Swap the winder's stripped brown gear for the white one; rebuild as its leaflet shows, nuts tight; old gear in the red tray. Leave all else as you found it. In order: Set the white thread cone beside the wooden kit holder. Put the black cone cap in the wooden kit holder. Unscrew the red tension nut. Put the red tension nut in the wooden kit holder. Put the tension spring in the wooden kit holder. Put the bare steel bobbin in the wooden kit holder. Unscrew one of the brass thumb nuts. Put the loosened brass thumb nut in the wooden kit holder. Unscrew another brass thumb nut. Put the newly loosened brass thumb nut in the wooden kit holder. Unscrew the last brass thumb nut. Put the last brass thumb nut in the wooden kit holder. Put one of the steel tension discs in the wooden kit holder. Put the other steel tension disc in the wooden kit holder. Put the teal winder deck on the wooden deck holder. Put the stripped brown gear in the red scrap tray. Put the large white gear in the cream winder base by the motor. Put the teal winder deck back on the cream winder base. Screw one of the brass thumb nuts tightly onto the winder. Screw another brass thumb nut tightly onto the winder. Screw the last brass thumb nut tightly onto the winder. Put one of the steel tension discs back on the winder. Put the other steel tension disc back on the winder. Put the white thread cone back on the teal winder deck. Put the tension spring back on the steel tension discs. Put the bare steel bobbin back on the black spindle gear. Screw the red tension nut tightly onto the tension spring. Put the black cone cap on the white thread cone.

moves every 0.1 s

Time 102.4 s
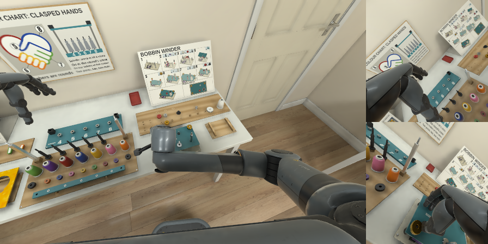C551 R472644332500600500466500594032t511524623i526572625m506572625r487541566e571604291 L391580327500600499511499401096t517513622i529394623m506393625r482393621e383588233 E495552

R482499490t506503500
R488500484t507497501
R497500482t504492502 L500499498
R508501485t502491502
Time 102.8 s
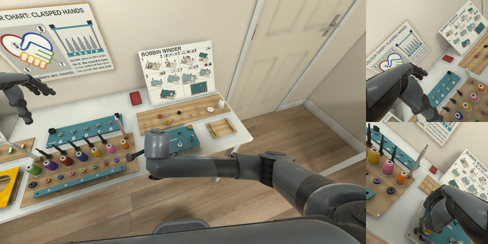C551 R469644326500600500466500594031t520525623i526572625m506572625r487541566e568606290 L392581327500600500511500401096t517513622i529394623m506393625r482393621e383588233 E495552

R516501492t500492501 L502499500
R515500495t498495500
R510498492t497498500e511499497
R504498491t497500500e506499499
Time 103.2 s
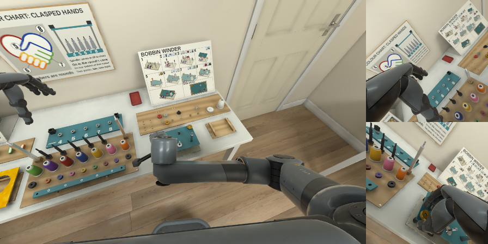C551 R474644323499600500466500594037t518519624i526572625m506572625r487541566e573607288 L392580327500600500511500401096t517513622i529394623m506393625r482393621e383588233 E495552

R501499495t498502500
hold
R500499500
Rt500501500
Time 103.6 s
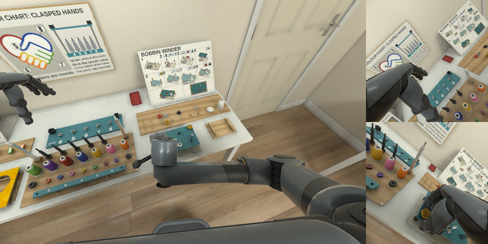C551 R475644322500600500466500594035t517521624i526572625m506572625r487541566e573606288 L392580327500600500511500401096t517513622i529394623m506393625r482393621e383588233 E495552

hold
R500500500
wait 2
Rt500506500i500495500m500495500
Rm500490500
Rt500506500i500495500m500495500
